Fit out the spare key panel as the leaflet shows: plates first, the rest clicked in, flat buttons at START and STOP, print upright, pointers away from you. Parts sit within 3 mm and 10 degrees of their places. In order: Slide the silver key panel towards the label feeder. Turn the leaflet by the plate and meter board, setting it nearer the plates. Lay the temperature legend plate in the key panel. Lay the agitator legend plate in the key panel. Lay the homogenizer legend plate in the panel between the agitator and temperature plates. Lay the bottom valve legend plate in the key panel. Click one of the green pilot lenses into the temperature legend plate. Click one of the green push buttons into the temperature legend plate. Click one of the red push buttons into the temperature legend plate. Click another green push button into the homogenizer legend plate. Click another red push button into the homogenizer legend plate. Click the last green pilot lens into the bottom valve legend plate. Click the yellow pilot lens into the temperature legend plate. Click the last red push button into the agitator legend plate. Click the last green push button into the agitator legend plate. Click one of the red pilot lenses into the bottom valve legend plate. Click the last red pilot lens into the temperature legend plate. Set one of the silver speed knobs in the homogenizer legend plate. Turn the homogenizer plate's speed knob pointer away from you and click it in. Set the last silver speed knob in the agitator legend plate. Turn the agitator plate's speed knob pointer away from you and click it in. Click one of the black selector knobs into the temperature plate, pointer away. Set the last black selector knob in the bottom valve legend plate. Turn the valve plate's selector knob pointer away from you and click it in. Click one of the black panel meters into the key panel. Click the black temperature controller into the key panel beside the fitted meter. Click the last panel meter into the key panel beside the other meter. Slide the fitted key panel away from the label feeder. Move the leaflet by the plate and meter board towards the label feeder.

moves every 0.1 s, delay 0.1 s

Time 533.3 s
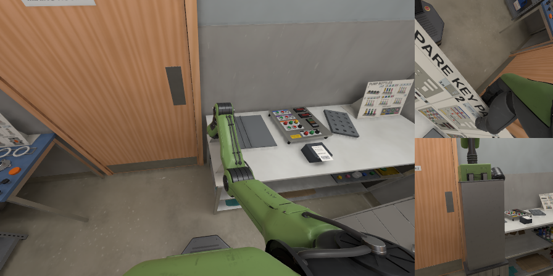C550 R520644379546577544418556489013t515532624i524560625m506559625r490540566e528612297

Rt500505500i500494500m500495500
Rt500505500i500494500m500495500
Rt500502499i500497499m500499499
R500500500t501510497i499496498m499497498r500500498
Rt502519492i498493496m499493495r500500497
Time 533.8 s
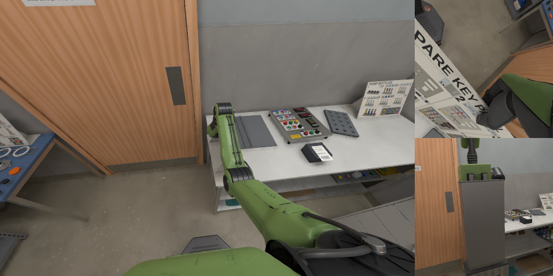C550 R520644379546577544418556489001t515537625i524553626m507553625r490540566e528612297

Rt503524489i497489495m499490494
Rr500500497
R501498500i497488495m499490495r500500497
R504495501500500499500
R507491501t502522491r500500497
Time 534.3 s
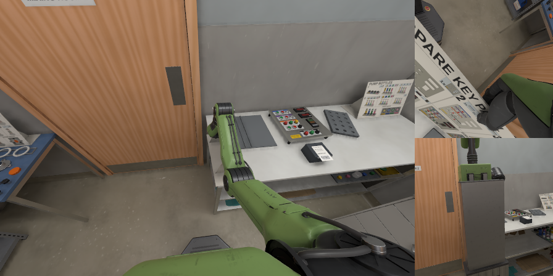C550 R520644379546577544418556489000t515540623i524553625m506552624r490540562e528612297

R508487501501500499500
R507484501501500499500r500501497
R506481501
R505481500500500499500
R503483500t502523490r500501498
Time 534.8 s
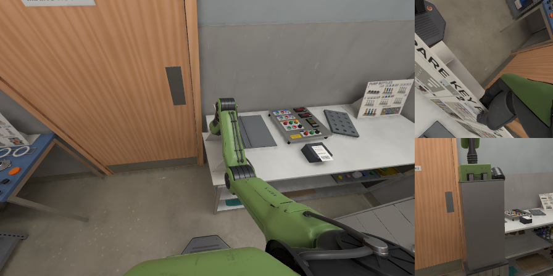C550 R524636380547576544419557489000t515539624i524552625m505551624r490541558e529610299

R502487501
R502492500
R501496500r500501499
hold
hold
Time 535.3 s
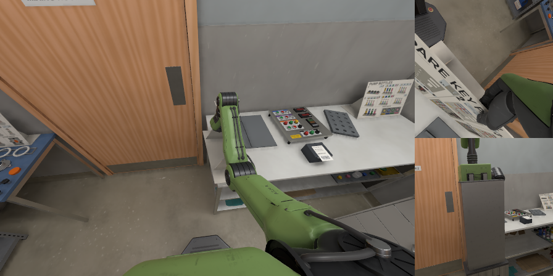C550 R524632380548576544419557489000t515539624i524552625m505551624r490542556e529609300

hold
hold
hold
R502499499
R502499499500500499500
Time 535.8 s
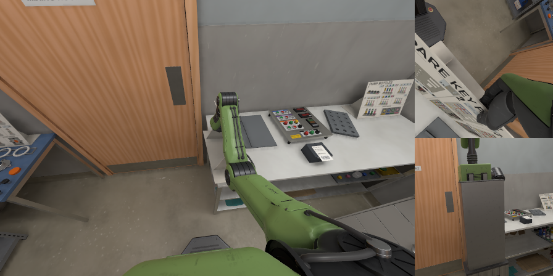C550 R524632380548576544419557489000t515539624i524552625m505551624r490543555e529609300

hold
R501499500
hold
hold
R501499500500502500500
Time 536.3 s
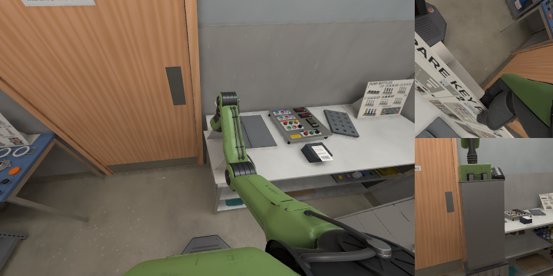C550 R524632380548576544419558489000t515539624i524552625m505551624r490543555e529609300

R500499500500505501500
R500499500500508502500
R500498500500510503500
R500498499500512503500
R500499498500513504500
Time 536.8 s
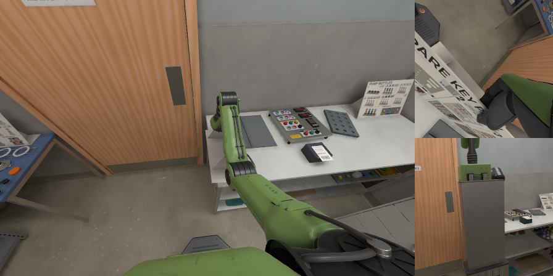C550 R524632379550578538416554499000t515539624i524552625m505551624r490543555e529609301

R500499496501514504500
R500499495501515505500
R500498494501516505500t501523489
R501499492501517506500
R501499491502518506500
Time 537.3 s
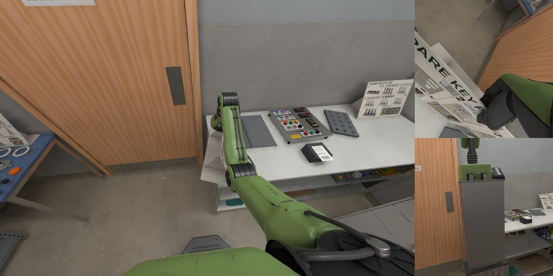C550 R524632377551582526414547520000t515539624i524552625m505552624r490543555e530610299

R501499491502517507500
R500499493502514506500
R501499494502511505500
R501499495502510504500
R501499495502509504500
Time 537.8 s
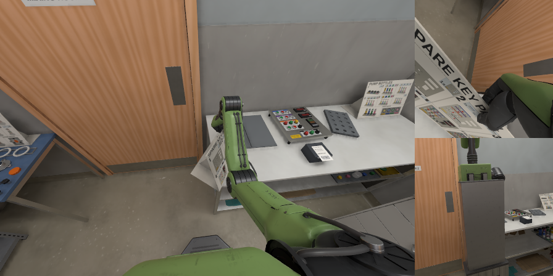C550 R524632373547587515419536545000t515539623i524552625m505552624r490543555e531614295

R502498495502509504500
R504499495502510504500
R504499495503510504500
R505499495503510504500
R511499492503513504500
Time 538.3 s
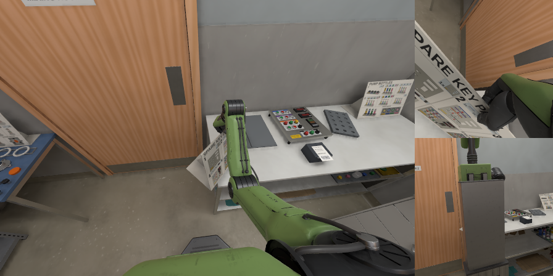C550 R525632370542590511426527562000t514539623i524552625m505552624r490543555e532618291

R517498489504517505500
R523499487504518505500
R528501487503518504500
R532501488502518502500
R535502490500518501500
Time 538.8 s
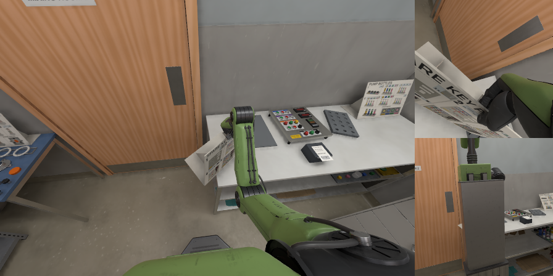C550 R536631364537593505447517583000t514538624i524550624m505553624r490543555e542624285

R537502493497517500500
R539503496494517498500
R541501499492516497500t503524490i497492496
R541500502491516497500m500484492
R538499505491515497500
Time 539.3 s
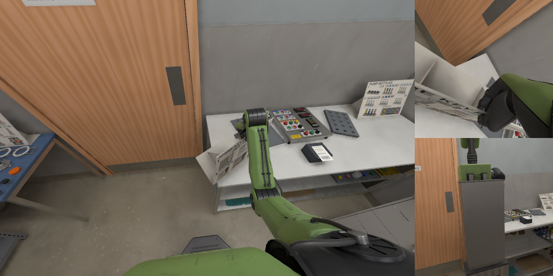C550 R554632360538592488473523593000t513539623i523550624m505554625r490543555e555621286

R536498508491513497500
R533499510491509496500t503521491i498487494m502487492
R531499511491506496500
R528499512492503497500i497485493m501490494
R525499513493501497500t499522491m497494497
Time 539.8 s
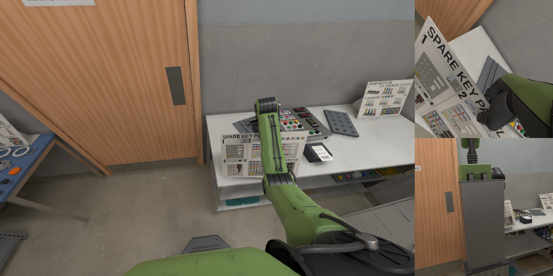C550 R571632364538586466491539592000t516539624i524552625m508551624r490543555e562612296

R521499512495500498500i497488495
R517499510496500498500i499490496m499491495
R512499508
R508499506
R503499504
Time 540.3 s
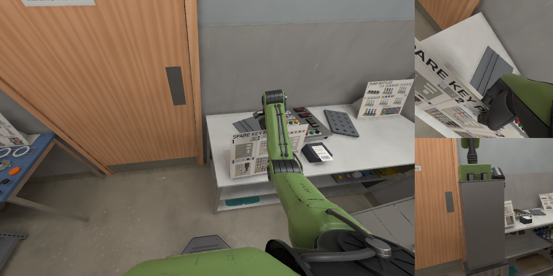C550 R580632370539583460492546588000t514539624i522552625m506552624r490543555e565605301

R501498501
hold
hold
hold
R500499499500500500500
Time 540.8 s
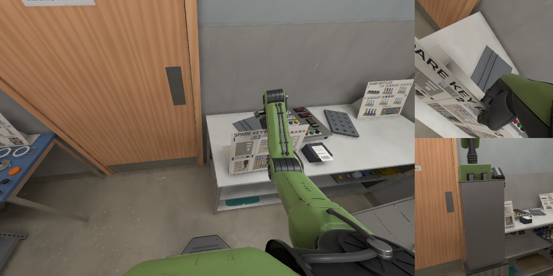C550 R581632371539583460493546589000t514539624i522552625m506552624r490543555e565605302

R499499499
hold
R499499499
hold
Rm500490494
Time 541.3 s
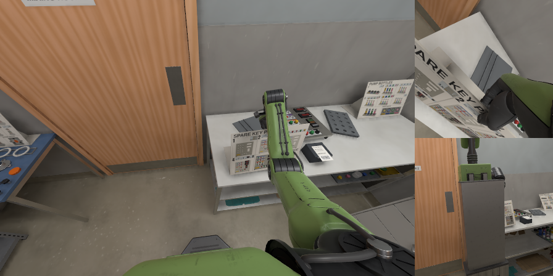C550 R581632371539583460492546589000t514539624i522552625m506552624r490543555e565605301

hold
R500501493499501499500
R501504483496502499500m497491495
R501508481496502499500
R501511488
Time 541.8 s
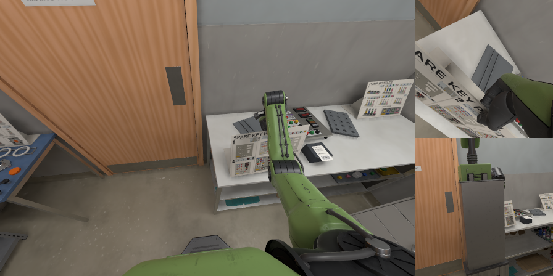C550 R581633367539582458494548588000t514539624i522552625m508552624r490543555e565607300

R500511498t502523490m499489494
R499509506501500500500
R498507512503500501500
R498507516505500501500
R498508517506500501500
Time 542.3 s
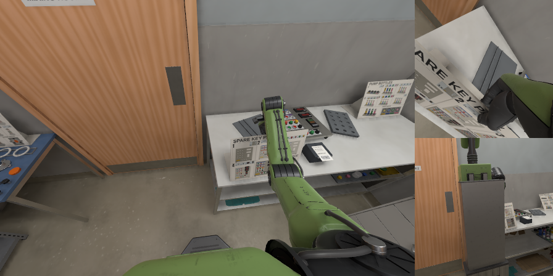C550 R581639367539582458494548588000t514539624i522552625m507552624r490543555e565608298

R498508516506500501500
R498508515506500501500
R499508514505500500500
R500510511503500500500
R501511508502500500500t504524490i499493497m499490495
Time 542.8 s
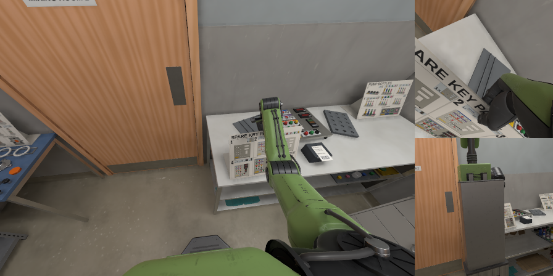C549 R580641378537587468494537593000t513538624i522550624m507551623r490543555e564607302

R502511505
R503511503
Rt504525489i499492496m497492496
hold
hold
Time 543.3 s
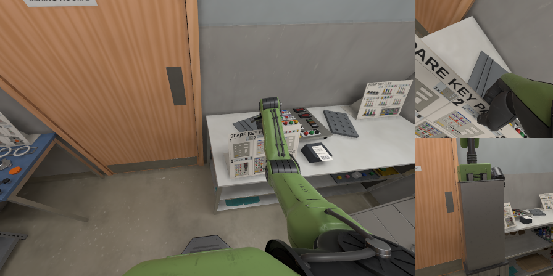C549 R580641379537588469494535593000t514538624i523550624m507551623r490543555e564606302

R503508501
R503505501
R503503501m501491495
R502502501499500500500
hold
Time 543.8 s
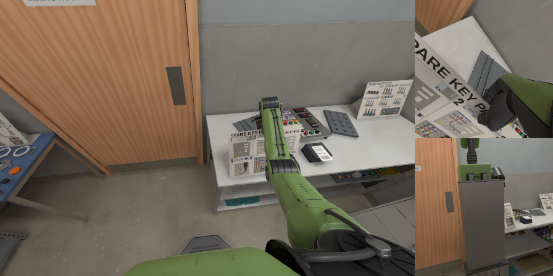C550 R580641379537588469494536593000t513538624i523550624m505551624r490543555e563606302

Rt504524490i497490496
hold
hold
R501499496498500500500
R501494490496500499500
R502490486495500499500
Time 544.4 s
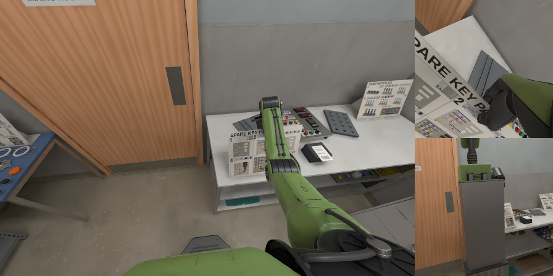C550 R580641378537587468494537593000t514539624i523551625m507552624r490543555e563606301

R502486483495500499500t503522490i497489494
R502484482494500499500
R502483483494500499500
R502481487496500499500
R502481491497500499500
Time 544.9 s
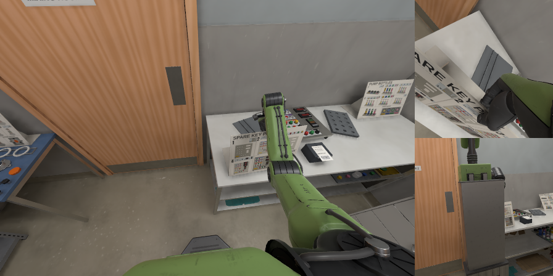C550 R580634369539583460494546589000t514539624i522551624m507552624r490543555e565607300

R501483495
R500486498
R500491499
hold
hold
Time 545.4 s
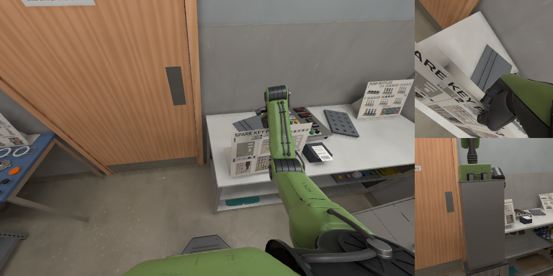C550 R581627367539582458494548588000t514539624i522551624m507552624r490543555e566605301

Rt502523490i498489495
R500499500
R498499501499498500500
R496499503499495500500
R494499505499493500500
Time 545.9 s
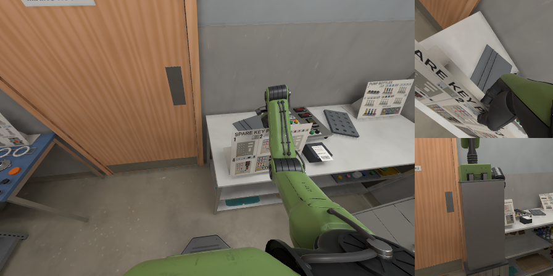C550 R581627367539582458493548587000t514539624i522551624m507552624r490543555e565604302

R493499505499491499500
R492499505500490499500
R490499505500490499500
R488498506499489500500t502522491
R486498506499488500500
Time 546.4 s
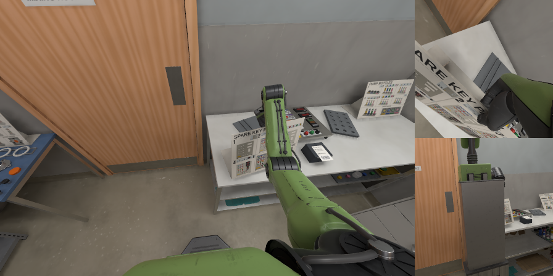C550 R577627371547581465478549584000t514539624i522551624m507552624r490543555e562604303

R482499506500487500500
R479499505501487500500
R477498505501487500500
R476498505501486500500
R475498504500486500500
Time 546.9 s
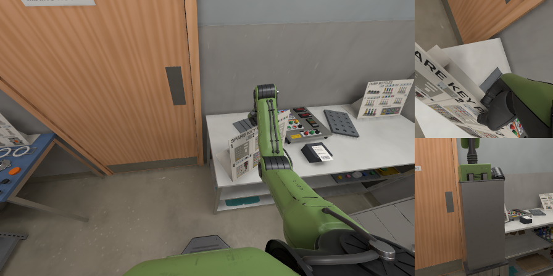C550 R567626374553582477458548577000t514539624i522551624m507552624r490543555e555605304

R474499504500485500500
R474499504500485500500
R474499503500485500500t501522490
R475498501500485500500
R475498500500485500500
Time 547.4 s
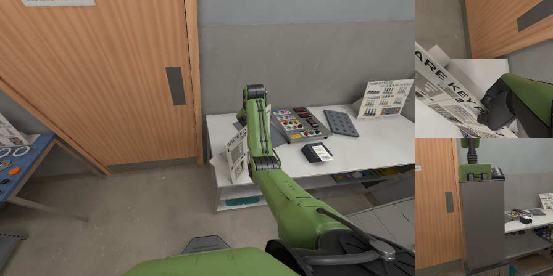C550 R555626377557582491441548565000t514539624i522551624m507552624r490543555e548606304

R476499500500484499500
R477499500500484499500
R478499501499485499500
R480499501499486499500
R482499501499486499500
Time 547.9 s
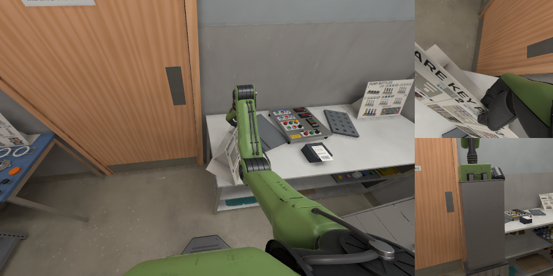C550 R542626378558581508425549545000t513539624i522551624m507552624r490543555e540607304

R484500500500486498500
R486499500500486498500
R489499500499486498500
R491499500499487497500
R494500500500488497500
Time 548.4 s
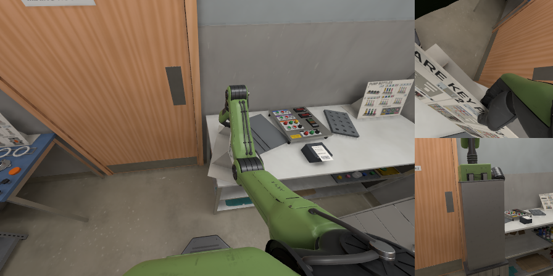C550 R534626379556579523418552522000t513539624i522551624m507552624r490543555e534606304

R496500500500489497500
R496499500500490497500t500522491m498490495
R496498500500490498500
R497499500500491498500
R499499500500492498500m500489494
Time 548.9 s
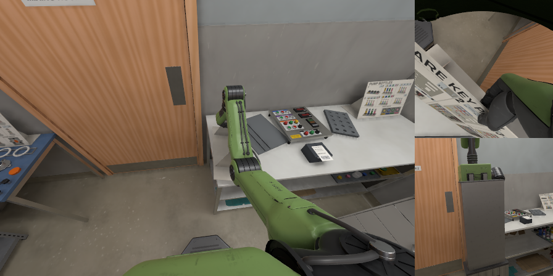C550 R531626380554577533417556507000t513538624i522551624m505551624r490543555e533607303

R500499500500494498500
hold
R501499500500499499500m498491495
hold
hold
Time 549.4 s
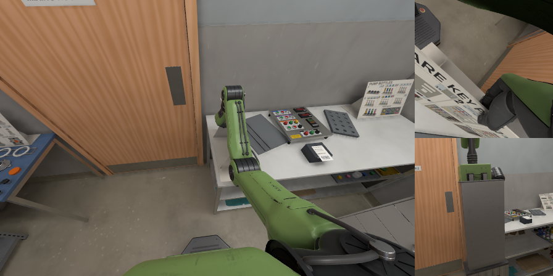C550 R530626380553576537418558499000t513538624i522550624m508551624r490543555e532607303

hold
hold
R502499501
hold
hold
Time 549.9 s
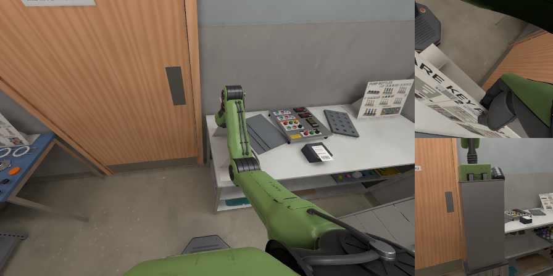C550 R531626380553576537418558499000t513538624i522550624m507551624r490543555e532606303

hold
R496507499501500500500
R491515499501500501500
R490519499500500501500
R493519499500500501500
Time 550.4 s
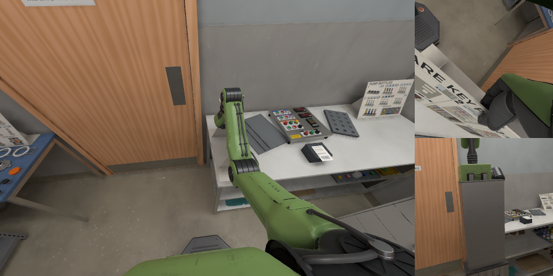C550 R529629380552576538418557499000t513538624i522550624m507551624r490543555e532608302

R495518498
R497515499
R499513499500500500500
R500512499
R497509499
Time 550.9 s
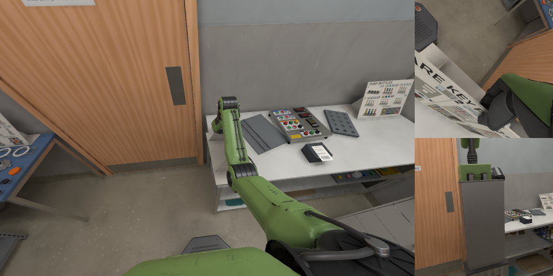C550 R526639380551577537417555499000t513538624i522551624m507551624r490543555e531611299

R495507499500500501500
R493506499
R492506499500500501500t502523491i499491496m498490495
R492505498
R494504499500500501500
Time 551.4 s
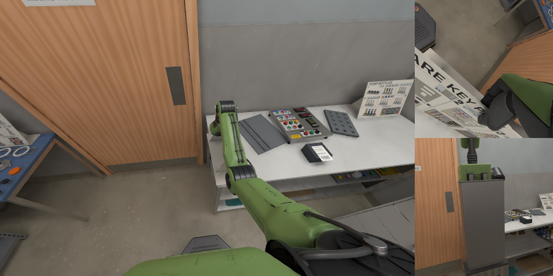C550 R523643380550578537416554499000t513538624i522550624m508551624r490543555e530612298

R496502499
hold
hold
hold
R500500500t502522491m497489494
Rt501517493i499493497m498491495
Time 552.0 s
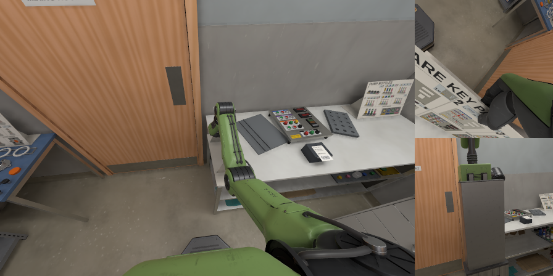C550 R522644379549579537415553499000t513539624i522551624m508552624r490543555e529612297

Rt500506498i500497499m500497498
Rt500499500i500501500m502500500
Rt500498500i500502500m501502500
Rt500497500i500503500m501503500
Rt500496500i500504500m500504500
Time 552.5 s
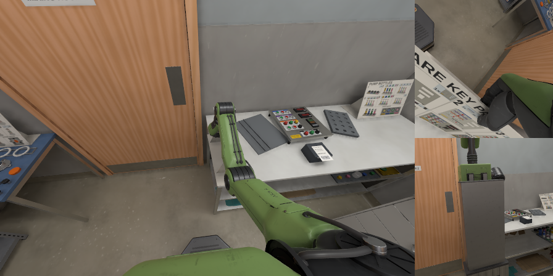C550 R522644379549579537415553499003t513536624i523553624m508554624r490543555e529612297

Rt501489500i500513501m500513501r500498505
Rt502482500i500521501m500520501r500497506
Rt502480500i501524501m499523501r500497507
Rm498516500r500500506
hold
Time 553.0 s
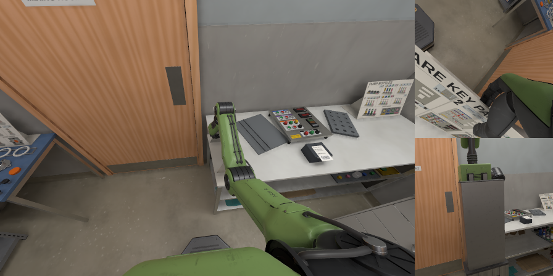C550 R522644379549579537415553499050t515515624i523579626m507580625r490540563e529612297

hold
Rr500500501
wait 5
R499499500
hold
R499498500
R498495499500500500500
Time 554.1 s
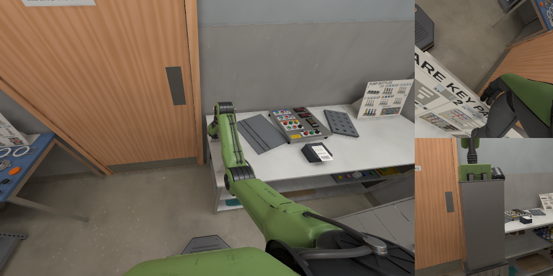C550 R521644379549579537415553499055t515512624i524581626m506582625r490540566e528612298

R495490499500500501500
R492485499
R490481499499500502500
R489478499499500502500
R488476498500500502500
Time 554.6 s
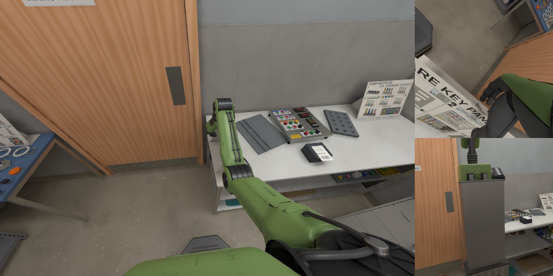C550 R518637379547580537414551499055t515512624i524581626m506582625r490540566e526609300

R489479498500500502500
R491483499
R495491500
hold
R500500500500500500500
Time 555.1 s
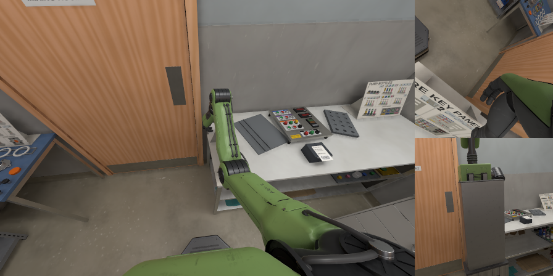C550 R514629378545581537413549499055t515512624i524581626m506582625r490540566e524607301

hold
R500498500500501500500t500496500i500504500m500504500
R500489502501504501500t500488500i500513500m500512500
R501479506503507502500t500480500i500520500m500520500
R503474509504511504500t500480499i500519499m500520500
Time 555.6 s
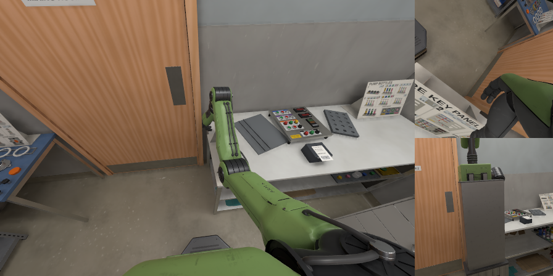C550 R514625379545581536412548502070t515505625i524590626m507590625r490540566e523606302

R506475511505515505500i500511498
R509477513505517506500
R511481513505518506500
R513485513505518506500
R515489513505517506500
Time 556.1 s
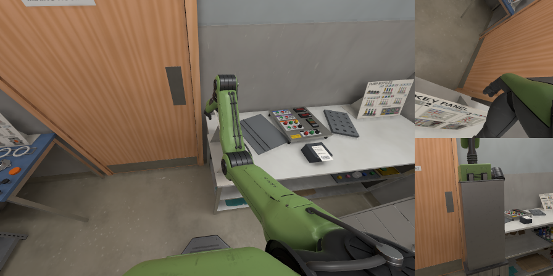C550 R518614385547583530413538532096t515488623i524603625m507606625r490540566e526601306

R518492513505517506500
R519495513505518506500
R522497513504518506500
R523500514504517506500
R526502514505517506500
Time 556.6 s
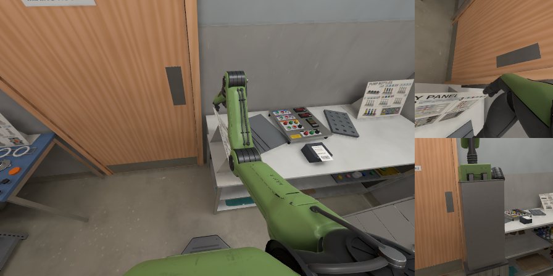C550 R528611392546586522425525561096t515488623i524603625m507606625r490540566e532600309

R527504513505517506500
R529506513505518506500
R531508513505518506500
R533509513505517506500
R535510513505517505500
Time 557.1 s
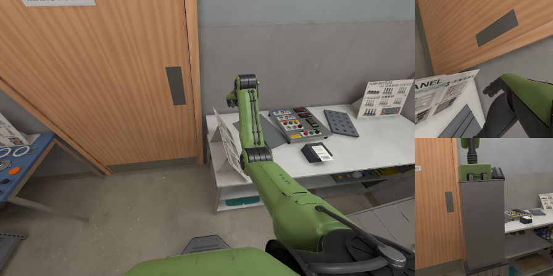C550 R544614399542590514449510586096t515488623i524603625m507606625r490540566e544600309

R537511513505517506500
R538512512506517506500
R539511511507517506500
R540512511507517506500
R541511511507517506500
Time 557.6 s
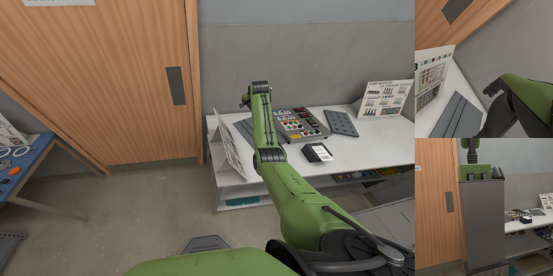C550 R564621406536593511478496598096t515488623i524603625m507607625r490540566e555600308

R541510510507516507500
R540508510508516507500
R540507510509515507500
R539506509509515507500
R537504509510514508500
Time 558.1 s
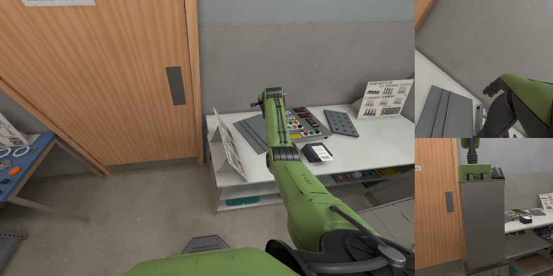C550 R585625411527595516509482598096t515488623i524603625m507607625r490540566e564596308

R536503508510514508500
R536502507510514509500
R535501505510513508500
R534501503509511507500
R531504500507510506500
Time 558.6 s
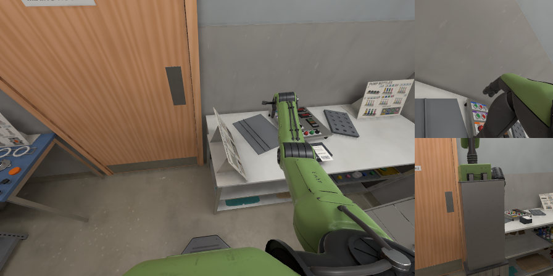C550 R601627415518595526533469589096t515488623i524603625m507607625r490540566e570593308

R527504498505508504500
R517503497503504502500
hold
hold
R499499500500500500500
